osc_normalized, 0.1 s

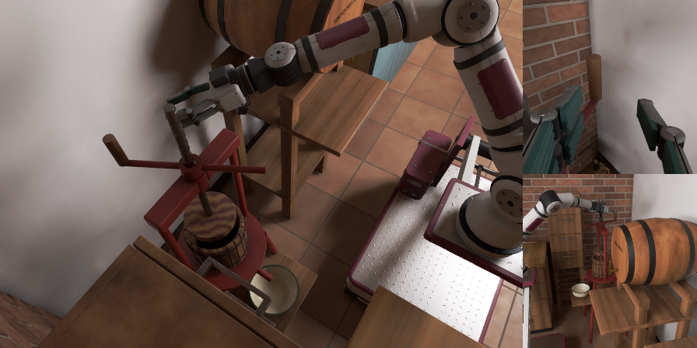R 595 -707 1193, 70 -66 -27, -69 -73 0, 51. Camera 933 -221 1785, -42 -34 -84, -56 83 -6

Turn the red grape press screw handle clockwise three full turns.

[0.122, -0.076, -0.026, -0.018, -0.023, 0.034, 0.15]
